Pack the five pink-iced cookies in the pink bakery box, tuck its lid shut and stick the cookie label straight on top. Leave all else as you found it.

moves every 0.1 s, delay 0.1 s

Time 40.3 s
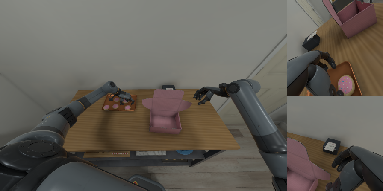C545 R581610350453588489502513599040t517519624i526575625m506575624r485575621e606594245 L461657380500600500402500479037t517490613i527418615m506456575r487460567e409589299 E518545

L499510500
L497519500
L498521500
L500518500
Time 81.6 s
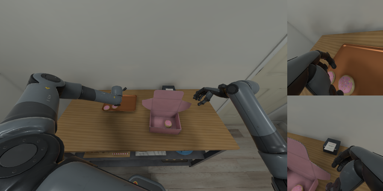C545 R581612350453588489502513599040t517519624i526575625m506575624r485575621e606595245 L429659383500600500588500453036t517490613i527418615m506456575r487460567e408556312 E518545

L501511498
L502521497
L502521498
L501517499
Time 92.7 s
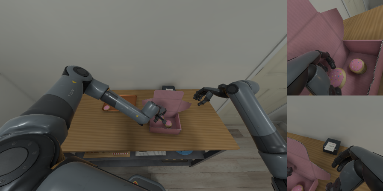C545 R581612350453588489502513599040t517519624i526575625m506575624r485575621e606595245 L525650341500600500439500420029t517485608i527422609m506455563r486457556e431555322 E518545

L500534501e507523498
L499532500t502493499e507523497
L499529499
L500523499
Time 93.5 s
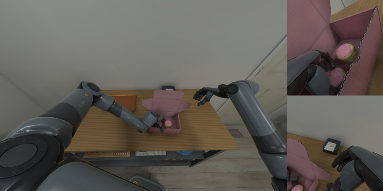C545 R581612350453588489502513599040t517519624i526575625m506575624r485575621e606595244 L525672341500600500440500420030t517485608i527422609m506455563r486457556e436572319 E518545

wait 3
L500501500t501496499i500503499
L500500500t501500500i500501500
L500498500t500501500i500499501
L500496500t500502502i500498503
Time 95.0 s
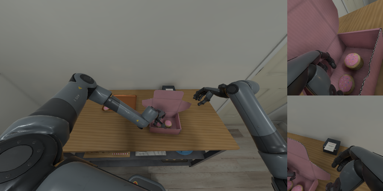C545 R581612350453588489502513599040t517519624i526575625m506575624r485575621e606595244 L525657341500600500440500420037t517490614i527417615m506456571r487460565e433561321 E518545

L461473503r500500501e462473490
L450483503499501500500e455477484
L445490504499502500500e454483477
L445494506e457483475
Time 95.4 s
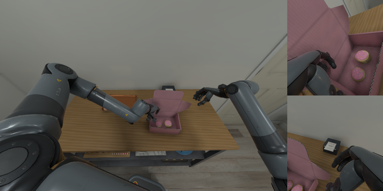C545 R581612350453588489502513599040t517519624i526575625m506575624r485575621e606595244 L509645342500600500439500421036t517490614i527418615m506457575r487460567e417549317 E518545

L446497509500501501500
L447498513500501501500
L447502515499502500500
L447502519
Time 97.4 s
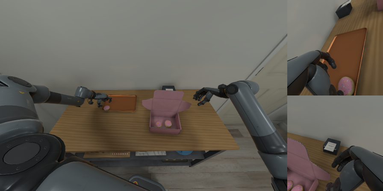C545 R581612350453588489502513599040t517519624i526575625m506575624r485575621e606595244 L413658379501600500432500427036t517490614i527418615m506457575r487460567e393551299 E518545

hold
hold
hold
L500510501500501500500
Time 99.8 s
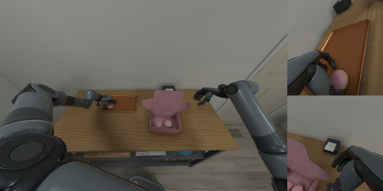C545 R581612350453588489502513599040t517519624i526575625m506575624r485575621e606595244 L419670385500600500431500427036t517490614i527418615m506457575r487460567e401563305 E518545

L499504498
hold
hold
hold
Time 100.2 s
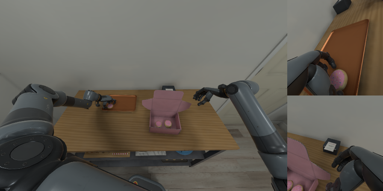C545 R581612350453588489502513599040t517519624i526575625m506575624r485575621e606595245 L419670385501600500432501427037t517490613i527417615m506457575r487460567e400563305 E518545

L500504499t500497496i500503496
L500506499t500495494i500506494
L500507499t500495495
L500505500t500495498i500505498
Lt500499500i500501500
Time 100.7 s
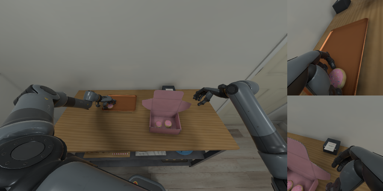C545 R581612350453588489502513599040t517519624i526575625m506575624r485575621e606595245 L419672385501600500431500427030t517486608i527422609m506457575r487460567e401564305 E518545

Lt500497500i500504500m500500499r500500499
Lm500500497r500500497
L500502500i500505499
L500499500t501496500m500500497r500500497
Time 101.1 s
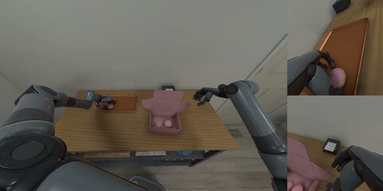C545 R581612350453588489502513599040t517519624i526575625m506575624r485575621e606595245 L419672385501600500431500427029t517485608i527422609m506457573r487460566e401565305 E518545

L500496500m500500497r500500497
L500492500
L500488500t501495499m500500497r500499498
L500483500t501494499i500505499m500500497r500499498
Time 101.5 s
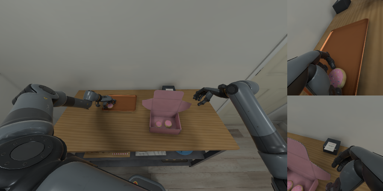C545 R581612350453588489502513599040t517519624i526575625m506575624r485575621e606595244 L419670384500600500431500427029t517485609i527422609m506456570r487460562e400563304 E518545

L500482499
L500488500t501493498i500506498m500500497r500499497
L500496500
hold
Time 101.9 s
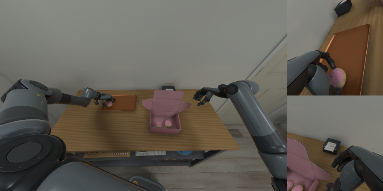C545 R581612350453588489502513599040t517519624i526575625m506575624r485575621e606595245 L419664385500600500431500427029t517485609i527422609m506456566r487458560e398558304 E518545

Lm500499498r500499498
L500498499
L503490497
L506481495500499500500
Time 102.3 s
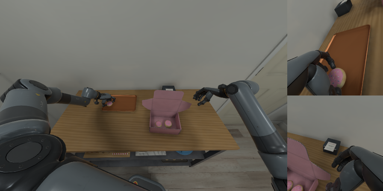C545 R581612350453588489502513599040t517519624i526575625m506575624r485575621e606595244 L419664384500600500431500427029t517485608i527422609m506456564r486457557e398557303 E518545

L513478490
L521481484
L530485479500499500500
L536488475
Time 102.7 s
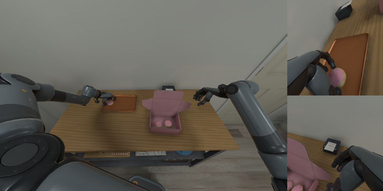C545 R581612350453588489502513599040t517519624i526575625m506575624r485575621e606595244 L425656380500600500432500427029t517484608i527422609m506455564r486457556e395549300 E518545

L540489472500499500500
L542490471500499500500
L543490471499499500500
L543491471499499500500
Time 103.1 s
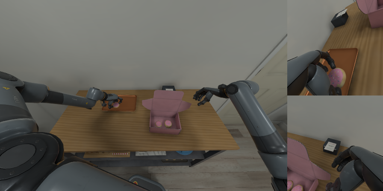C545 R581612350453588489502513599040t517519624i526575625m506575624r485575621e606595244 L442651369500600501434500425029t517484608i527422609m506455564r486457556e391543295 E518545

L543492472500499499500
L544493472500499499500
L545493474500499500500
L546493476500499500500
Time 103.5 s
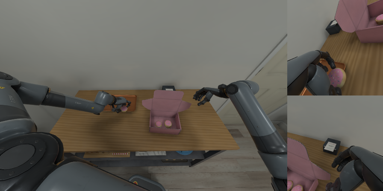C545 R581612350453588489502513599040t517519624i526575625m506575624r485575621e606595244 L461647357500600500435500424029t517484608i527422609m506455564r486457556e391543295 E518545

L548494478500498500500e515506517
L549496480e521506522
L550497483500499500500
L550498486
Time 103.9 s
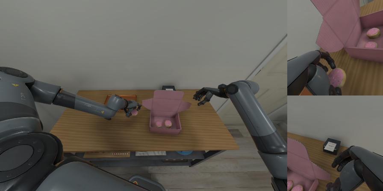C545 R581612350453588489502513599040t517519624i526575625m506575624r485575621e606595245 L481644348500600500437500423029t517484608i527422609m506455564r486457556e397545302 E518545

L551499490500499500500
L551500493500499500500e538511526
L549501494500499500500e540510523
L545501495500499500500e537511518
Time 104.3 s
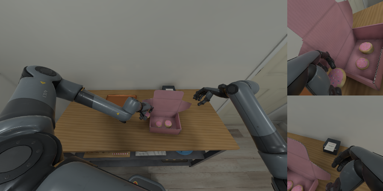C545 R581612350453588489502513599040t517519624i526575625m506575624r485575621e606595245 L504644343500600500438500422029t517484608i527422609m506455564r486457556e411550313 E518545

L538501496e531509513
L531501497501499499500e528507510
L524503497e523507507
L517505498500499500500e516508504
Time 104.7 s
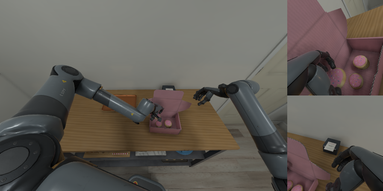C545 R581611350453588489502513599040t517519624i526575625m506575624r485575621e606594245 L520644342500600500439500421029t517484608i527422609m506455564r486457556e425553320 E518545

L509504499
hold
hold
hold
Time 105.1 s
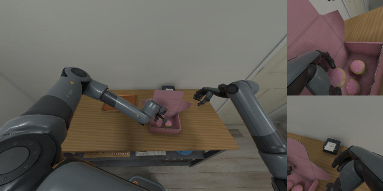C545 R581612350453588489502513599040t517519624i526575625m506575624r485575621e606595244 L525646341500600500440499420029t517484608i527422609m506455564r486457556e430556321 E518545

hold
L500512500
L500525500
L500531500
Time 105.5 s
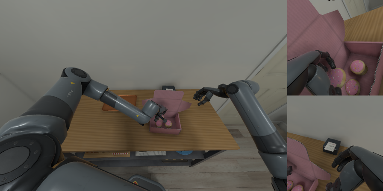C545 R581612350453588489502513599040t517519624i526575625m506575624r485575621e606595245 L525648342500600500440500420029t517484608i527422609m506455564r486457556e430557321 E518545

L500531500e507520498
L500529499
L500525499
L500520500
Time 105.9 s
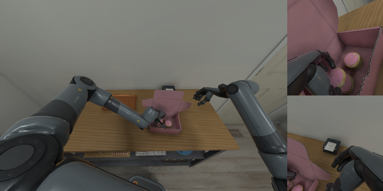C545 R581612350453588489502513599040t517519624i526575625m506575624r485575621e606595244 L525661341500600499440499420029t517484608i527422609m506455564r486457556e433566320 E518545

L500516500
L499512500
L500509499
L500505500
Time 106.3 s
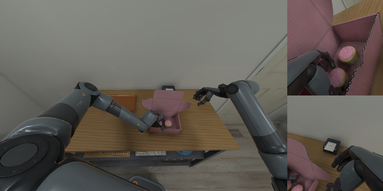C545 R581612350453588489502513599040t517519624i526575625m506575624r485575621e606595245 L525669341500600500440499420029t517484608i527422609m506455564r486457556e434572319 E518545

hold
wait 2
L499501500t501497500i500504500
L499500500t500500501i500501500
L500498500t500501500i500499501
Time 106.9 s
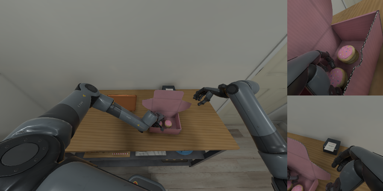C545 R581612350453588489502513599040t517519624i526575625m506575624r485575621e606595245 L525669342500600500440500420029t517484608i527422609m506455564r486457556e434573319 E518545

L500496500t500502501i500498503
L500494500t500503502i500497504
L500491500t500504505i500496506m500500502r500501502e500493502
L500484500t500503504i500498504m500500506r500502506e499485504
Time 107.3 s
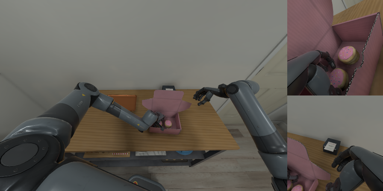C545 R581612350453588489502513599040t517519624i526575625m506575624r485575621e606595244 L525668341500600500440500420032t517486609i527419612m506455564r486457556e434572319 E518545

L500476500t500502503i500499502m500502507r500503507
L499469500500499500500m500501507r500502506
L498465499499498498500m500500505r500501505
L493462494497495496500m500499504r500500503e481477499
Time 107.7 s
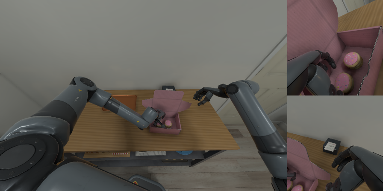C545 R581612350453588489502513599040t517519624i526575625m506575624r485575621e606595244 L525659341500600500440500420036t517490613i527417615m506457571r487460563e432565320 E518545

L487463488495493495500e478476497
L484470484495493495500
L483479483496493496500
L485484484497494496500
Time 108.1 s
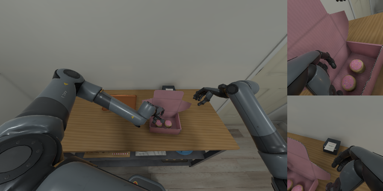C545 R581612350453588489502513599040t517519624i526575625m506575624r485575621e606595245 L521643337508600495448500415036t517490614i527417615m506456574r487460566e422556319 E518545

L487487487497496497500
L492493492498498498500
hold
hold
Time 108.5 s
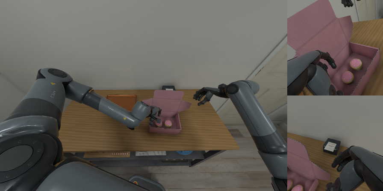C545 R581611350453588489502513599040t517519624i526575625m506575624r485575621e606595245 L516638331513599492453499412037t517490614i527417615m506456574r487460566e415554315 E518545

hold
hold
hold
Lt500502502i500497503m500500504r500500501
Lt500508507i501490508m500497521r500502513
